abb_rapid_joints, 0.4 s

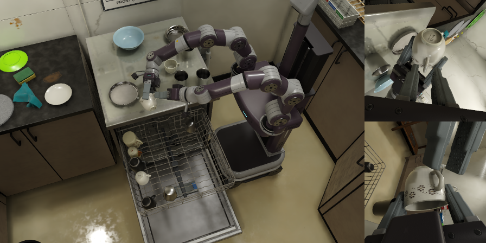R joints 5 27 33 56 -91 -67 -22, 639 -30 1005, 42 89 -19, 12 16 98, 70. L joints -12 -7 45 74 75 23 -140, 581 -12 1046, 72 -55 -43, 63 24 74, 26. Torso joints 525. Base. Camera 753 857 2241, -16 -50 -85, -95 31 0
T_ROB_R: MoveAbsJ [4.6,27.1,32.9,56.4,-91.2,-66.8,-21.8], vmax, fine, tool0;
T_ROB_R: g_MoveTo 70.0;
T_ROB_L: MoveAbsJ [-12.3,-7.4,44.9,74.1,75.4,23.5,-140.3], vmax, fine, tool0;
T_ROB_L: g_MoveTo 25.5;
Set_torso [525.0];
Set_base [0.0,0.0,0.0];

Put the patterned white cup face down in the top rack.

T_ROB_R: MoveAbsJ [4.7,26.9,32.9,56.4,-91.2,-66.9,-21.6], vmax, fine, tool0;
T_ROB_R: g_MoveTo 60.0;
T_ROB_L: MoveAbsJ [-13.1,-4.5,44.9,71.3,76.1,22.6,-140.7], vmax, fine, tool0;
Set_torso [523.8];
Set_base [0.0,0.2,0.0];
